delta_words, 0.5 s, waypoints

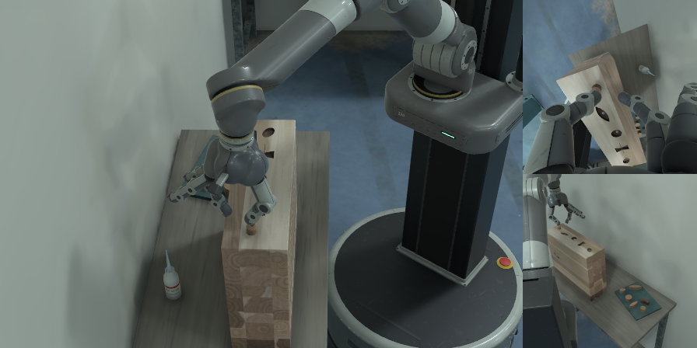R -88 1078 1089, -5 100 2, -90 -5 44, 28, tips 0 -27 175, 30 122 160, 0 24 178, -30 122 159. Base. Camera 1444, -3 67 74, 100 4 0

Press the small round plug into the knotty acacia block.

R left 2 down 13 away 2 open 1t500500500i500503497m500500500r500504496 B500500500
